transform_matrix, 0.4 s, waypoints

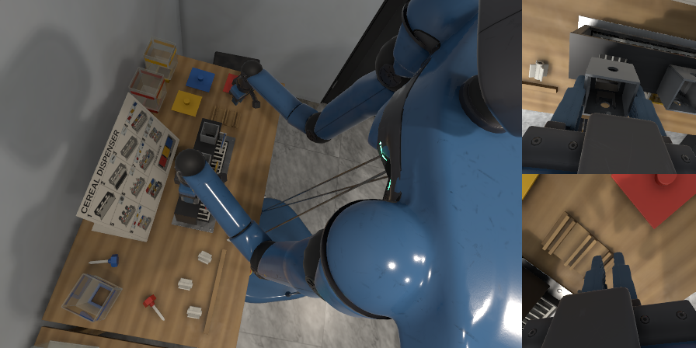R 462 -382 90, 16 -7 -98, -39 -92 0, 14. L 419 74 201, 0 1 -100, 24 -97 -1, 55. Base. Camera 249 336 1179, -1 -39 -92, -90 -40 18
right matrix: 0.906 -0.391 0.162 0.462 -0.385 -0.920 -0.068 -0.382 0.176 -0.001 -0.984 0.090; gripper: 0.014
left matrix: 0.970 0.242 0.002 0.419 0.242 -0.970 0.011 0.074 0.004 -0.010 -1.000 0.201; gripper: 0.055
base: 0.000 0.000 0.000

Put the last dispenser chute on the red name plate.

right matrix: 0.909 -0.384 0.163 0.462 -0.377 -0.923 -0.068 -0.382 0.176 0.001 -0.984 0.090
left matrix: 0.972 0.234 -0.001 0.420 0.234 -0.972 0.001 0.072 0.000 -0.001 -1.000 0.193; gripper: 0.046
